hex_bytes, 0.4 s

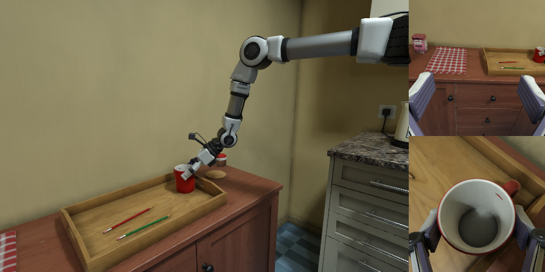R -85 327 810, -77 64 0, -1 0 100, 77. L -75 91 4, -60 7 80, 80 -5 60, 96. Camera 412, -1 22 98, 100 2 0

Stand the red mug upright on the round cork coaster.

8877EF7B48008008004C77FF7FE805800800800000
